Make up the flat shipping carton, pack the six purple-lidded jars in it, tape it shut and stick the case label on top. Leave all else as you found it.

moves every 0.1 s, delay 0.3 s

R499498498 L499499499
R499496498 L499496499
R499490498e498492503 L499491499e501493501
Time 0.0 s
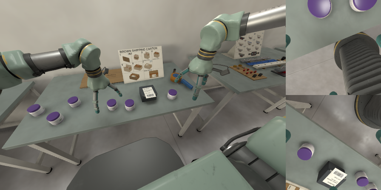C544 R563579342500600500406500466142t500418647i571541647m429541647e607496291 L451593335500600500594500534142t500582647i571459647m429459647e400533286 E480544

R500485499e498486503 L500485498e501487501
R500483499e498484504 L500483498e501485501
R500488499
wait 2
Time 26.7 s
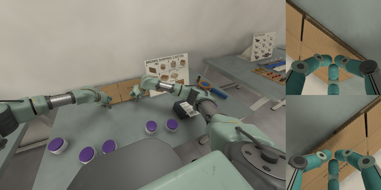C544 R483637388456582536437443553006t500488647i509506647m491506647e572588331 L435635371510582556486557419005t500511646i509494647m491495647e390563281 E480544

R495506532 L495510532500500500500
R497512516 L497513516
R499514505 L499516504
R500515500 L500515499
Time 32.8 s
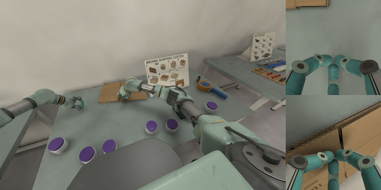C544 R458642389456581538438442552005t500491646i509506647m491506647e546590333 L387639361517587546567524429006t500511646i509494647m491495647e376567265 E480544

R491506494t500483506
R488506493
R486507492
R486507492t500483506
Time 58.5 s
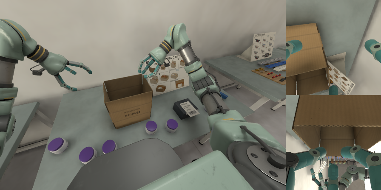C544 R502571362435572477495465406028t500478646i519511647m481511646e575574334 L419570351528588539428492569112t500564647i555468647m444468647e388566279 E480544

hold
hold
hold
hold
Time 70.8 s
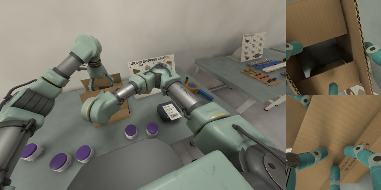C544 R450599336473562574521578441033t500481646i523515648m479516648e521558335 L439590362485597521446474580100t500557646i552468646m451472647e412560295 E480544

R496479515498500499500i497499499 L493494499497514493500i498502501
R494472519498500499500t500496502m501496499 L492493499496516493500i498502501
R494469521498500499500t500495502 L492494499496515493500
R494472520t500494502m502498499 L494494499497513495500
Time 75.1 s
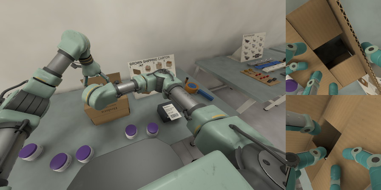C544 R446599348473564572522577440030t500478647i518515647m481515647e524565336 L436588361500598517465484592096t500556647i548472647m451472647e409560294 E480544

R511504475i505507502m500507501e496497499 L509499475t500498500
R510504477m500506500 L509499478
R508505480i504506502m500505500 L507499482
R506508486i504505502m499505501 L506499487t500499500
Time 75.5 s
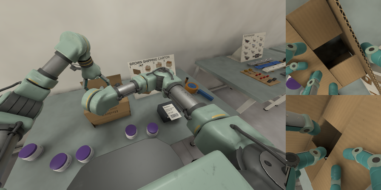C544 R449599341473564572522577440031t500478647i519516647m482516647e523562336 L438588354500598518465483592095t500555646i548472647m451472647e403560291 E480544

R504510491i504505502m498504501
R503512495
R502513496i504507502m497505502 Lt500499500
hold
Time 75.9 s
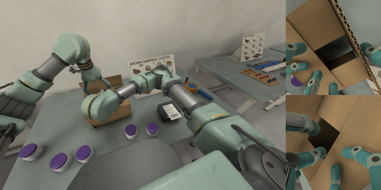C544 R450599337473563573522577440029t500478647i520513647m483514646e522560336 L440588350500598518465483592095t500555646i548472647m451472647e401559289 E480544

Rm496508502
Lt500497501
Ri503513503m495511503 Lt500496501
Rm495512504
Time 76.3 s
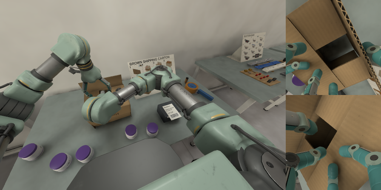C544 R451600336473563573522578441025t500478647i520507646m483508645e521561336 L440588349500598517465484592097t500557646i548472647m451472647e400559289 E480544

Ri503514503m494513504
Ri503515503 Lt500495500
Ri503516503m493514504
Rm493515504
Ri503517503
Ri503518503m492516505
Ri503519503m492516505
Ri503519503m492517505
R501509498i503520503m491517505
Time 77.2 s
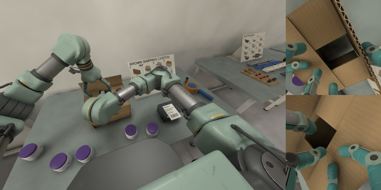C544 R451600336473563573522578441025t500478647i520508646m483508645e521561336 L440588349500598518465483592096t500557647i548472647m451472647e400559289 E480544

Rm491517505
Ri502520503m490517505 Lt500495499
Ri502521503m490517505
Rm490518505
Rm489518505
Ri502521502
Lt500496500
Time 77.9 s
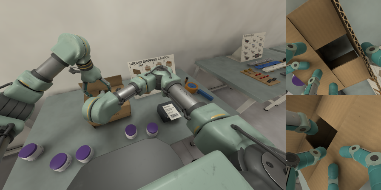C544 R450600336473563573522578441026t500478647i519510647m483510646e521561336 L440588349500598517465484592096t500556646i548472647m451472647e400559289 E480544

Ri502521502m488518505
Ri502522502 Lt500496501
hold
Rm487518505
hold
hold
Ri503522502m486518505
hold
Lt500496500
Ri503523502
Rm485519505
hold
hold
Rm484519505
hold
hold
Rm484519504
hold
Rm483519504
hold
Ri504522502
Ri505522502 Lt500496499
hold
Rm483518505
hold
Ri505522503 Lt500497500
hold
Ri506522503
Rm483518506 Lt500497501
hold
Rm482518506
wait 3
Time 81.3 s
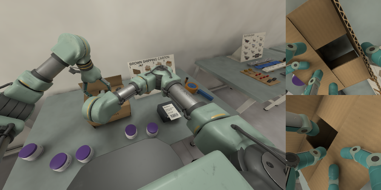C544 R451599337473563573522578441027t500478647i518511646m482511646e521561336 L440588349500598517465484592096t500556647i548472647m451472647e400559289 E480544

Ri507521504
hold
hold
Rm481518505
hold
hold
Ri508521504m481518505
Lt500495500
hold
Ri509522503
hold
hold
Ri509521503
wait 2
Rm482519504 Lt500495499
R500512498 L498499501t500497500i499501500
R500512500i510521503 L493499505t500493500i492505500m508505500
R499512503 L487499510501499499500t500486499i483510498m517510498
R497512506 L480500515503499499500t500481498i478513496m522513496
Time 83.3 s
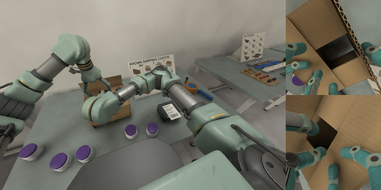C544 R450599336473563573522578441028t500478647i518511647m481511647e521561336 L440588349500598517465484592096t500556646i548472647m451472647e400559289 E480544

R497512508 L476500517504498498500t500501500i505497500m495497500
R497512508m483518504 L477500516t500506500
R497512505 L481499513503498499500t500509501
L488499508t500504500
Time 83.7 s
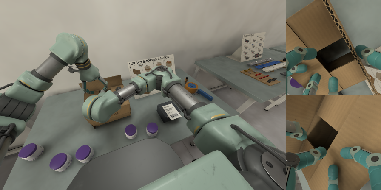C544 R450600338473563573522578441028t500478647i518512646m480511647e522562336 L437588352500598518464483592062t500545646i531482644m469482645e400560290 E480544

Ri510519504m485517504 Lt500501500
Rm486516504 Lt500499500
Ri511518504
Ri511517504m487516504
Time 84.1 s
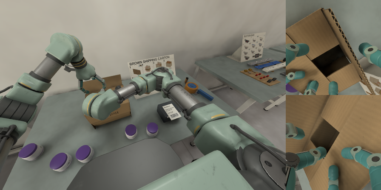C544 R449600340473563573522578441030t500478647i519513647m479512647e523563336 L431588356501598521462481591090t500554647i545474646m455474647e400562289 E480544

Rm487515504
Rm488515504
Ri511516504
L499500500
Rm489515504
Ri510516504m489514504
Ri510515504
Rm490514504
Rm490514503
